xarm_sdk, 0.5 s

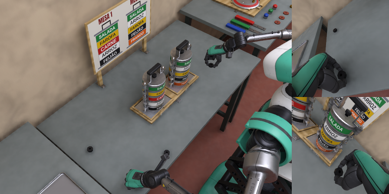R 493 -234 124, 0 1 -100, 98 21 0, 10, tips 15 29 124, 16 64 125, 6 44 63, -10 42 56, -22 41 51. L 391 499 16, 0 0 -100, -97 -23 0, 11, tips 15 -28 124, 15 -65 125, 7 -45 63, -10 -42 56, -22 -42 51. Base. Camera 36 869 1201, 41 -50 -76, -77 -64 0
right.set_servo_cartesian([492.7, -233.9, 124.3, 179.8, -0.4, 102.1])
right.set_gripper_position(91)
right.move_thumb(14.8, 29.1, 123.8)
right.move_index(15.9, 64.4, 125.0)
right.move_middle(6.3, 44.4, 62.6)
right.move_ring(-9.8, 41.8, 56.4)
right.move_little(-21.9, 41.2, 51.2)
left.set_servo_cartesian([390.8, 499.2, 15.8, 179.9, -0.3, -76.9])
left.set_gripper_position(101)
left.move_thumb(15.1, -28.3, 124.2)
left.move_index(15.0, -64.6, 125.3)
left.move_middle(6.6, -44.9, 62.6)
left.move_ring(-10.3, -42.3, 56.1)
left.move_little(-21.9, -41.6, 51.0)
base.move(0.0, 0.0, 0.0)

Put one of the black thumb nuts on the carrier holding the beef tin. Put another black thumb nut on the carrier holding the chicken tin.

right.set_servo_cartesian([557.1, -213.5, 237.7, 180.0, -0.3, 107.1])
right.set_gripper_position(0)
right.move_thumb(17.2, 45.6, 118.8)
right.move_index(17.8, 48.5, 119.7)
right.move_middle(6.3, 44.4, 62.4)
right.move_ring(-10.7, 42.6, 55.5)
right.move_little(-21.7, 41.6, 50.7)
left.set_servo_cartesian([390.9, 499.1, 15.6, 179.8, -0.3, -76.9])
left.set_gripper_position(0)
left.move_thumb(16.1, -40.7, 120.9)
left.move_index(17.2, -52.5, 121.8)
left.move_middle(6.6, -44.2, 63.2)
left.move_ring(-10.4, -42.9, 56.6)
left.move_little(-21.5, -41.6, 51.0)
base.move(0.1, 0.1, 0.0)
